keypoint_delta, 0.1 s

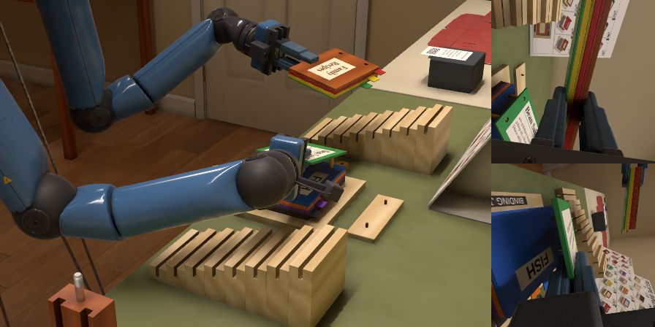R 88 545 1134, 31 27 91, 13 -96 23, 8. L 118 463 1373, 75 18 -63, 15 -98 -11, 19. Base. Camera 1476, 0 44 90, 100 1 0

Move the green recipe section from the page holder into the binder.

R499508500502493502499508499 L499500500498517502504480497 B500500500
